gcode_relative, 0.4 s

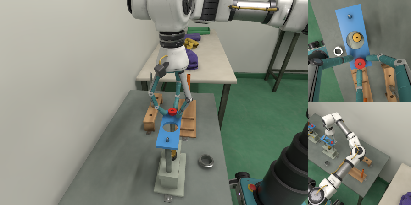R 518 82 247, 0 0 -100, 71 -70 0, 36, tips 0 -24 200, 21 12 199, -21 12 200. Base. Camera 489 481 560, 17 -80 -57, -98 -16 -7

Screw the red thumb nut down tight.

G91 G1 X0.6 Y0.2 Z-0.1 A0.1 B0.0 C47.8 S36.2
